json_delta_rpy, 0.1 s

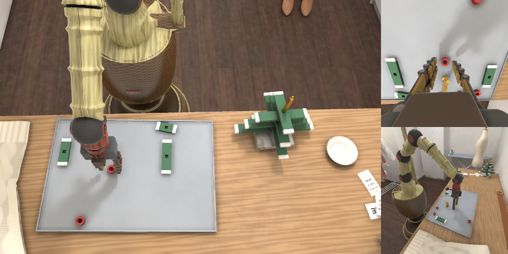R 606 -37 66, 1 0 -100, 1 -100 0, 43. Base. Camera 954 174 1080, -43 5 -90, 3 100 4

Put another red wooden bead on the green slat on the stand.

{"arm": {"position": {"x": -0.4, "y": -0.3, "z": -7.3}}}
